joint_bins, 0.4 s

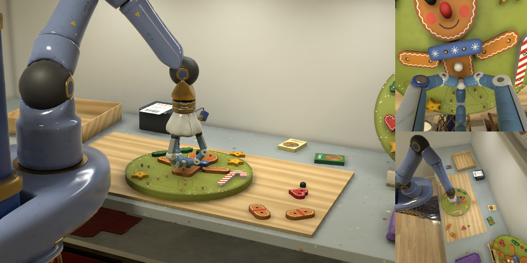R joints -15 44 -46 122 55 37 60, 414 -149 52, 0 0 -100, -64 -77 0, 12, tips 0 -14 132, 12 6 132, -13 7 132. Torso joints 541. Base. Camera -1009 -859 650, 86 41 -30, 43 -90 2

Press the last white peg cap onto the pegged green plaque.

130 131 131 127 131 126 126 0 128 128 128 128 128 128 128 128 128 128 128 128 128
